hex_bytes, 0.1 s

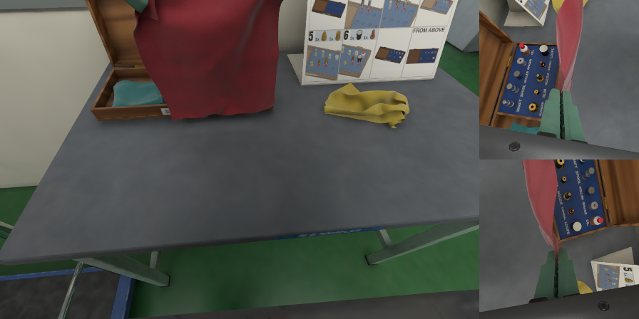R 68 75 368, -22 93 28, -7 -30 95, 2. L -144 89 353, 61 75 27, 6 29 -95, 2. Base. Head -4 53. Camera 355, 0 80 60, 100 0 0

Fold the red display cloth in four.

7EF7B5860800800800FFA7C384984E800800800FB3800800800800800
